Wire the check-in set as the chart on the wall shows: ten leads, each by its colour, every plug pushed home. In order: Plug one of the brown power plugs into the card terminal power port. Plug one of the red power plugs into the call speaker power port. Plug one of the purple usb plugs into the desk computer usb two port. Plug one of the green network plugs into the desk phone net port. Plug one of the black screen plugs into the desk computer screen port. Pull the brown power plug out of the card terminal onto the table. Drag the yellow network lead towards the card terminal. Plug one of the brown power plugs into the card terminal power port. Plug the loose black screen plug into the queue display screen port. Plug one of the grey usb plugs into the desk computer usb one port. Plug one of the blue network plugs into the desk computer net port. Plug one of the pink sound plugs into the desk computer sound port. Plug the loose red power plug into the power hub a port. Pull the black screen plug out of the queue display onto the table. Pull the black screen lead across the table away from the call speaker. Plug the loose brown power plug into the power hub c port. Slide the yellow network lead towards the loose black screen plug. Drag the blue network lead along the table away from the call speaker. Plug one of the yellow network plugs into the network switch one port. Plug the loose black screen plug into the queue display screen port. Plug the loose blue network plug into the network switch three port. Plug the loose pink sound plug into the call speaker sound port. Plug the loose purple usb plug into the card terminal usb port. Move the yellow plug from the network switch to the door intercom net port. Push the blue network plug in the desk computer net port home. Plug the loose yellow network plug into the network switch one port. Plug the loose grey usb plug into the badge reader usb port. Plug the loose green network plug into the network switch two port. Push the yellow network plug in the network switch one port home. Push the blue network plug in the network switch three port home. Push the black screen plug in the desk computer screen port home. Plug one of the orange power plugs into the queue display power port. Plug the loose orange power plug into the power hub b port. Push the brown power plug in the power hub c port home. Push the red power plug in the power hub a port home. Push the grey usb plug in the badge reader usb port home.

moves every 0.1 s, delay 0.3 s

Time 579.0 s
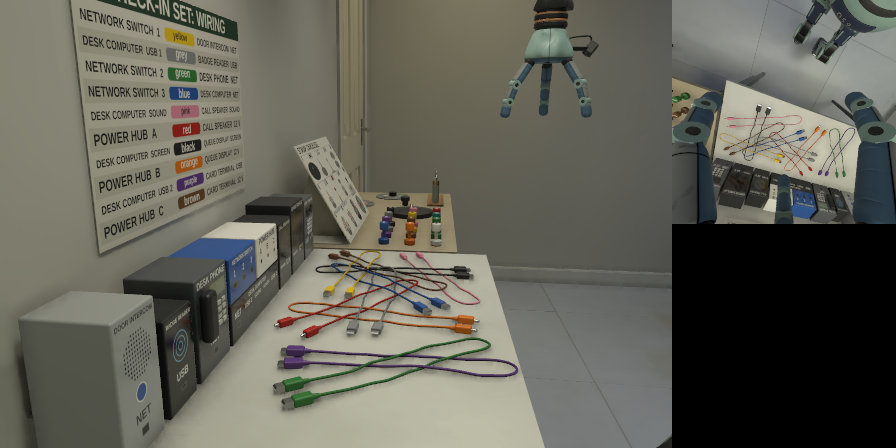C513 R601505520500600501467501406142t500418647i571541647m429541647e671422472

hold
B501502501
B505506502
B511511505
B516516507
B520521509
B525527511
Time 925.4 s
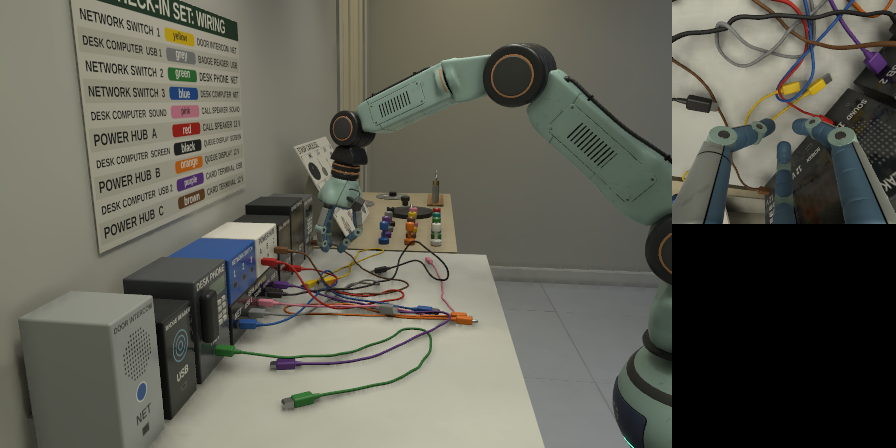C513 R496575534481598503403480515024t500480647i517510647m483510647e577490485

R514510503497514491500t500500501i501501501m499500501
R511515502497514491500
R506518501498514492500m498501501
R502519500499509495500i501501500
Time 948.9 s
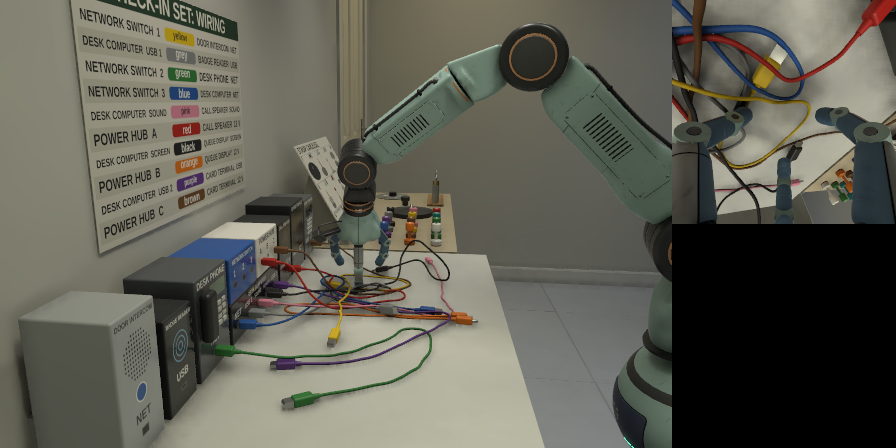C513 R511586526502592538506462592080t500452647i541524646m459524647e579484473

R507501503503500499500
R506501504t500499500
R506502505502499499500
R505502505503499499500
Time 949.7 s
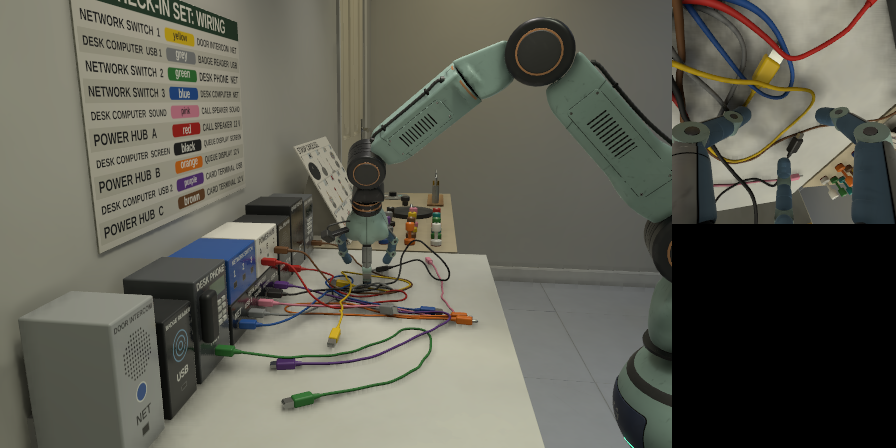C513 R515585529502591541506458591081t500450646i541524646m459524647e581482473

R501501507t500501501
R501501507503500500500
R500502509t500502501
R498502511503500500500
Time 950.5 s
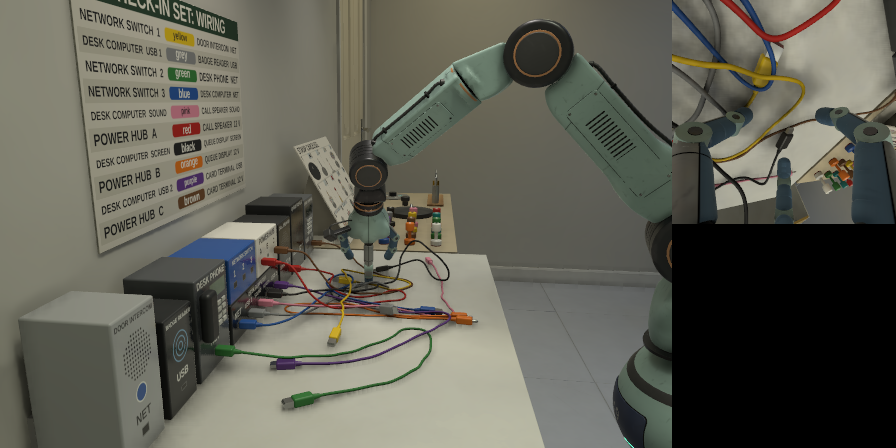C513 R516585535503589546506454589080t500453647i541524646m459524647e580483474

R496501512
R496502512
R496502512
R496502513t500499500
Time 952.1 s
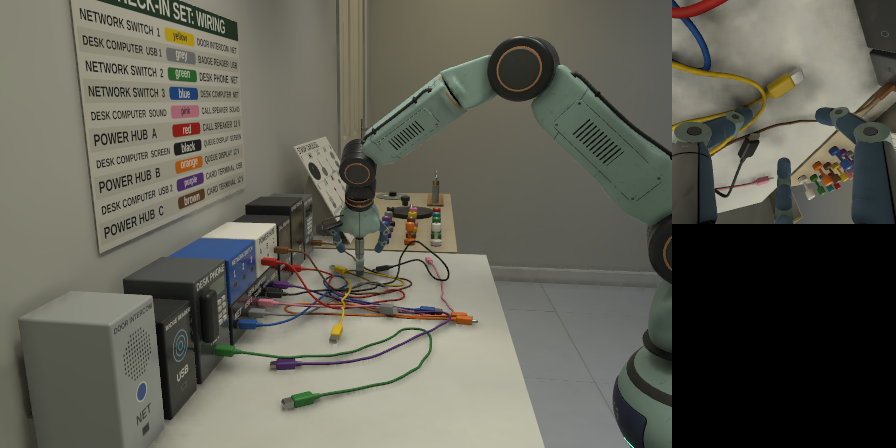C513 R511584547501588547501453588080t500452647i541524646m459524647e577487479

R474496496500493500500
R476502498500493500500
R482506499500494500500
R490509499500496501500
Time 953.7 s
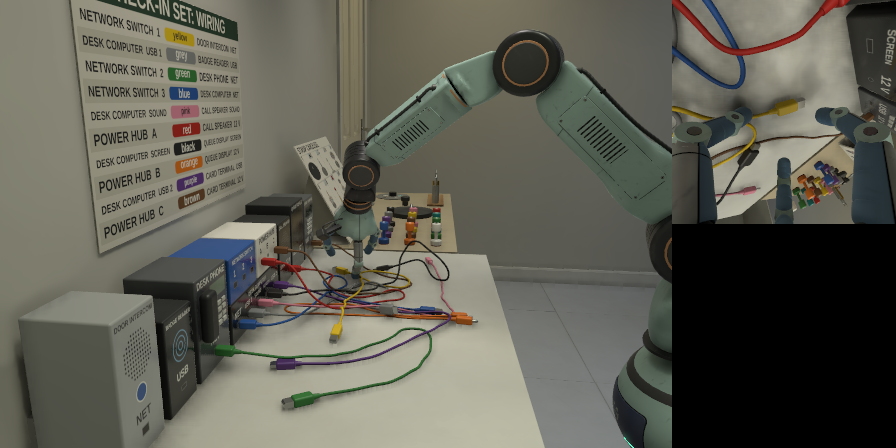C513 R508584542493588547487452587080t500452647i541524646m459524647e579485477

R495483503
R497479502
R499479501
R500486501
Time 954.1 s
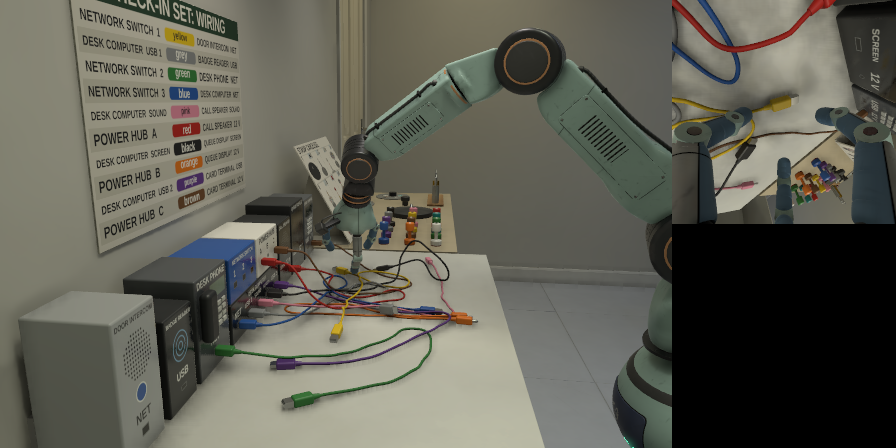C513 R506580543493588547487452587080t500451647i541524646m459524647e579485477

hold
hold
hold
R500499499497503503500t500512500i490494500m510494500
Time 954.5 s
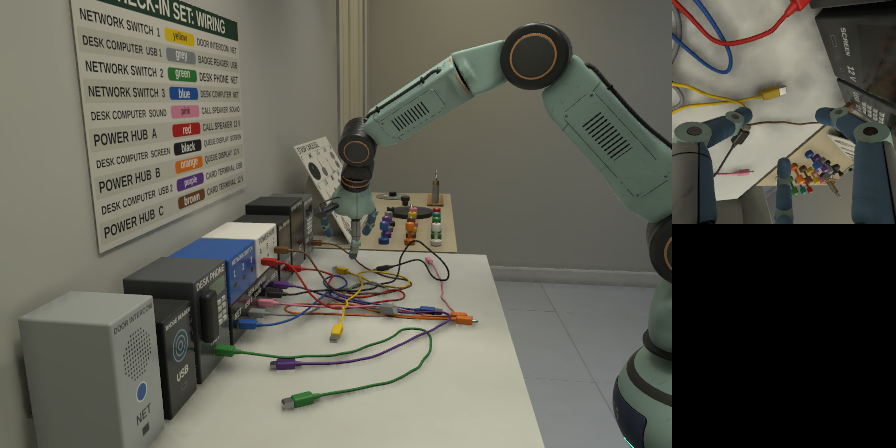C513 R506574543493588547487452587080t500451647i541524646m459524647e581484476

R501498499493506507500
R501498500489509510500t500512500i490494500m511494500
R501499500486512513500t500513500i490494500m511494500
R502500500484514516500t500513500i490494500m511494500
R503500499483516518500t500511500i490494500m510494500
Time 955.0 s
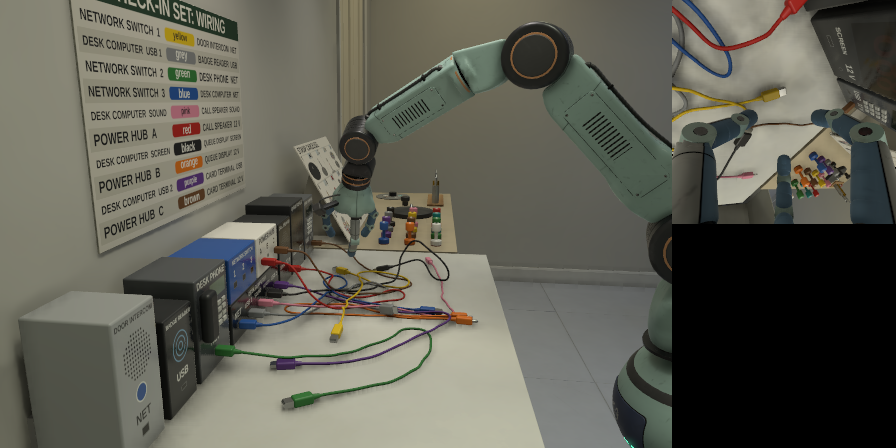C513 R506573543488591540498460592059t500463647i532519646m468518647e582483477

R503501499482518518500i496498500m505497500
R502501499482519518500i496498500m504498500
R502502499483519518500t500504499i497498499m504498499
R503502499484520518500t500501500i497498500m501499500
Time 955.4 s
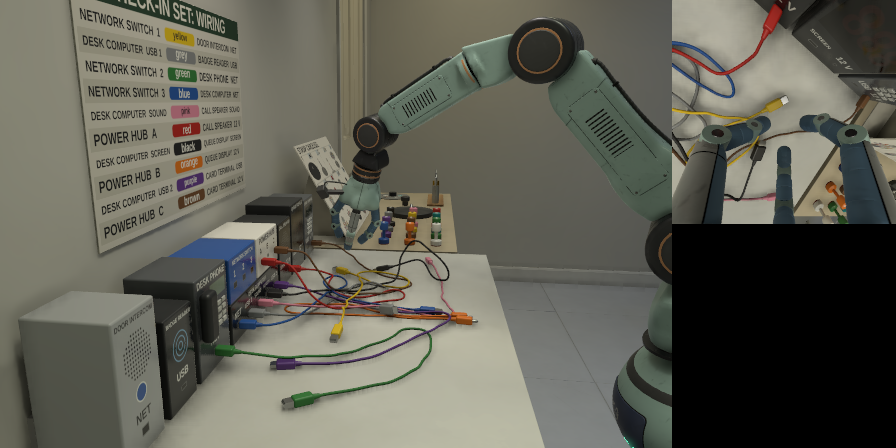C513 R507573542474594523524483596034t500476647i522513647m479512647e587480480

R503503499484521517500
R503503498484522516500
R502503498485523515500t500499500
R502503498486524515500
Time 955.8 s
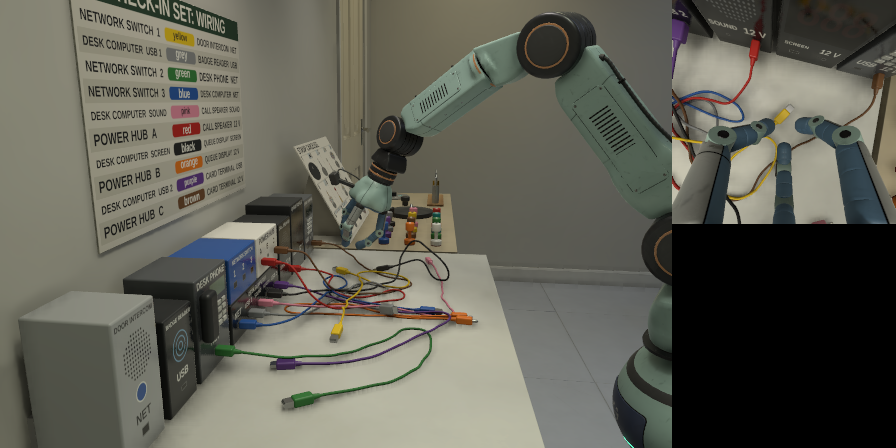C513 R507574541454588511552517584027t500479647i519511646m482511647e592478481

R502503497486525514500
R502503497486525513500
R501504497487525512500
R501504497488526511500
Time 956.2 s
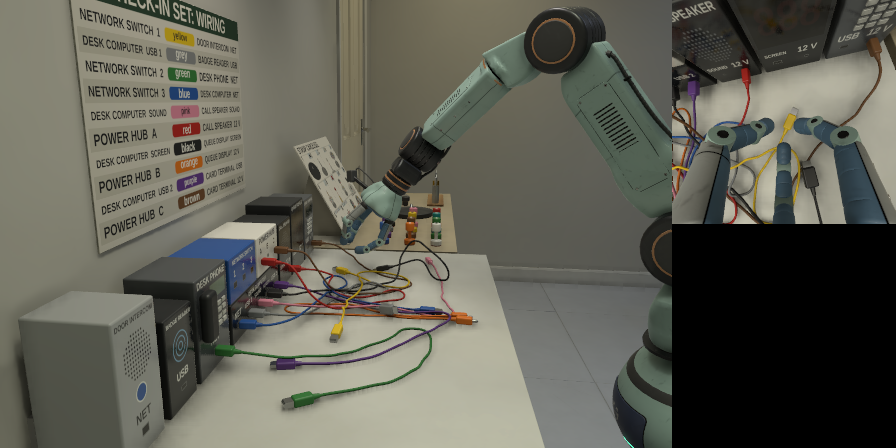C513 R508575540438578512569547555028t500478647i519511647m481511647e594476480

R501504497488525510500
R501504498489524508500
R500503498489522507500
R500503498490520506500
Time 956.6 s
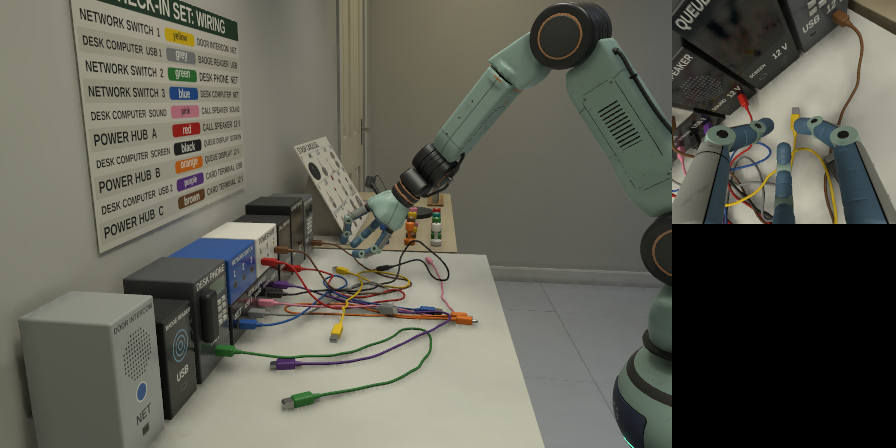C513 R508577539432569523573567515028t500478647i519511647m481511647e595475478

R500503498492517505500
R501503499493515504500
R500502500494511503500
R499502500496507502500
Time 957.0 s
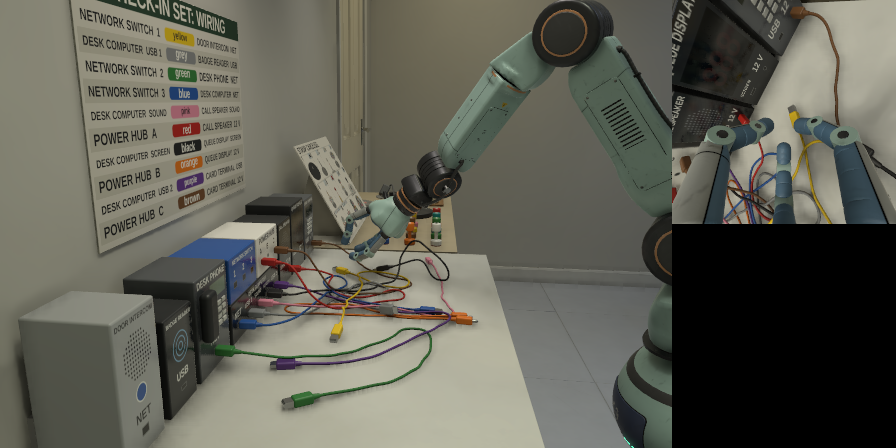C513 R508578539433567533565574482028t500478647i519511647m481511647e594475475

R499502500498504501500
hold
hold
hold
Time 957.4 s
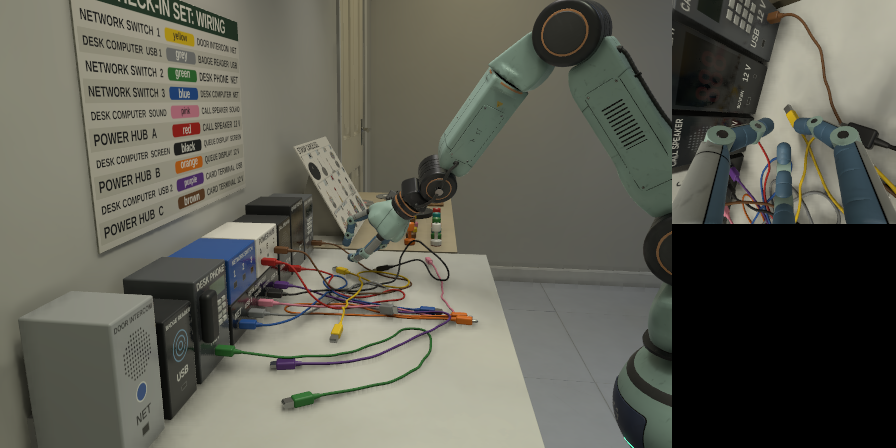C513 R508580538436567538558574467028t500478647i519511647m481511647e594475475

R496507502t500499500i501500500
R492514504
R490516505
R491514505500499500500
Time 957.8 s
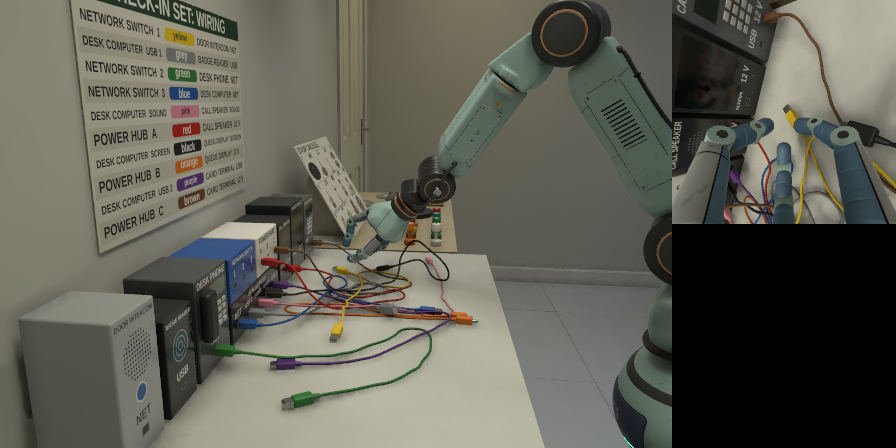C513 R508581539436567538558574466028t500478647i519511647m481511647e593475476

R492512505
R494509504
R495505503
R497503502t500506500i496498500m505497500
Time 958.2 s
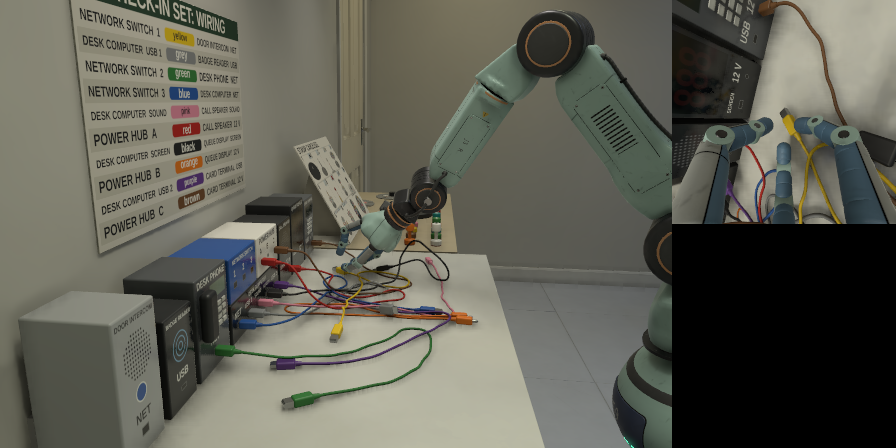C513 R504586541436567537558574467029t500477647i519511647m481511647e587480480

R499503501
R499503500t500506500i495498500m505497500
R500503500t500506500i495498500m505497500
R500504500t500506500i495498500m505497500
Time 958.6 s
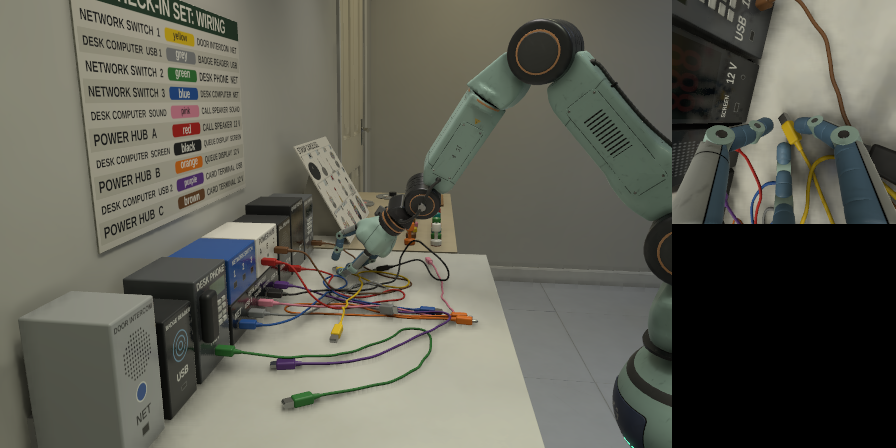C513 R502589542436567537558574467024t500480647i518510647m483510647e586482481

R500504500t500506500i500501500m501500500
R500504500t500506500m501501499
R500504500t500506500
R500504500t500502498i496500499m505500498
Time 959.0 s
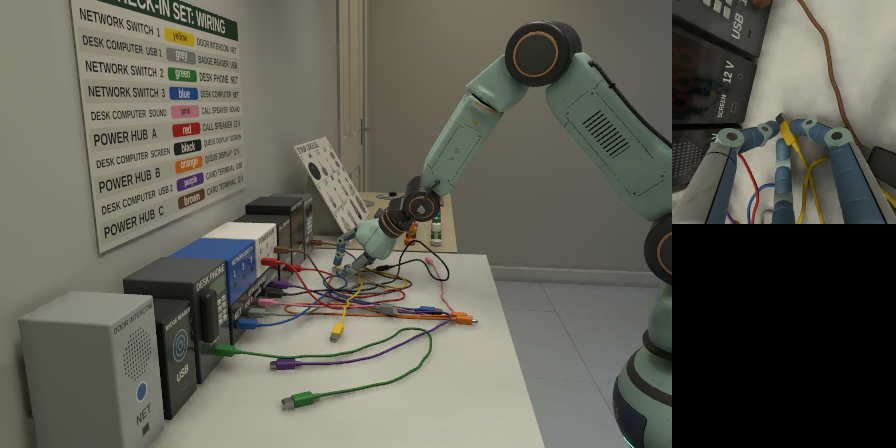C513 R502590542436567537558574467013t500488647i515506647m486505648e585482481

Rt500506496i490497496m512496495
Rm511496495
Rt500507496i490498496m511497495
Rt500508496i489497495m512497495
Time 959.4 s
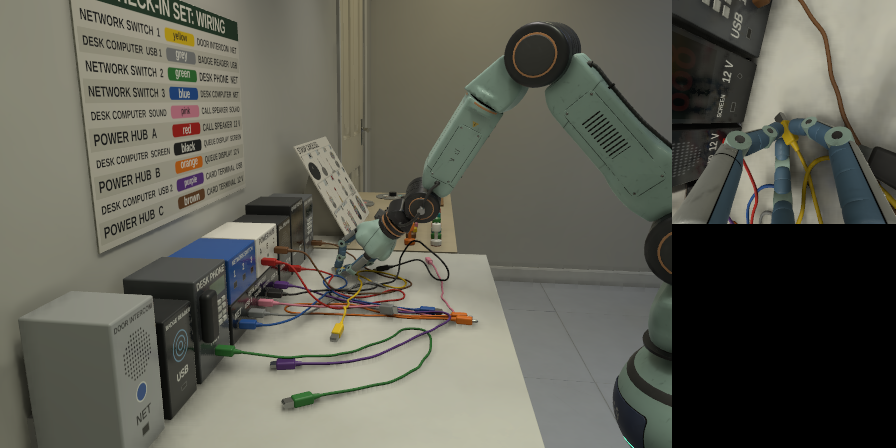C513 R502590542436567538558575467011t500491647i515506646m487505647e585482481

Rt500509495i488497494m513496494
Ri487496494m514496493
Rt500510495i486496494m515495493
Rt500510495i485495493m516495492
Rt500511494i483495492m517494491
R500499500t500512494i482494491m518494490
R499494500
R499485496499500500500
R500477490499499500500t500506496i481493489
R501474483498498499500
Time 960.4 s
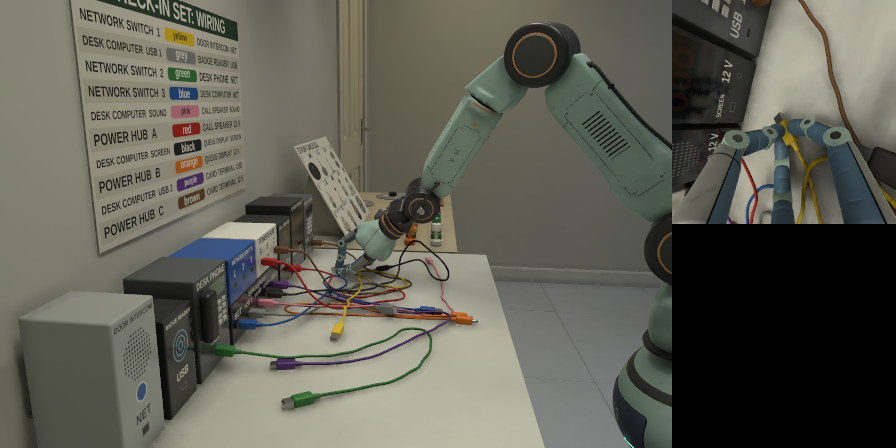C513 R502590542436567537558574467006t500495645i514505646m488504646e585482481

R500474476498498498500
R499474470499498498500
R499475465499497497500t500508496i483492491m517492490
R499477461500497497500
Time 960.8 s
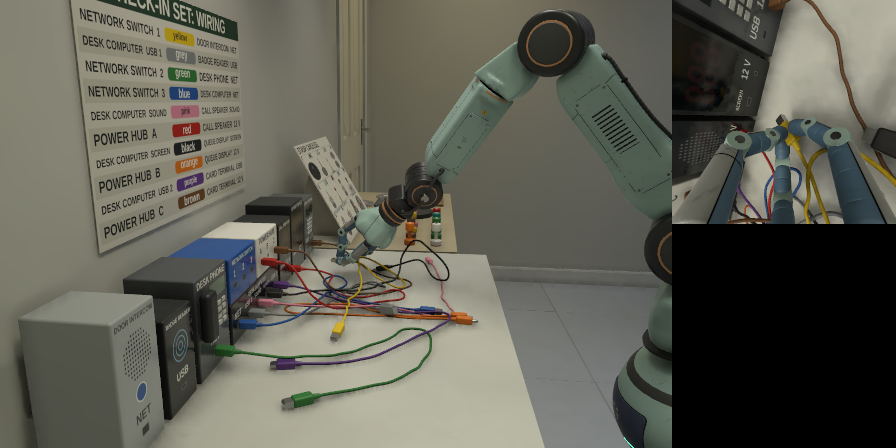C513 R502580536436568535559573466005t500496644i514506646m488504646e592476474

R499479458502497498500
R498483459502496499500
R498487461502496500500
R499490464503496501500
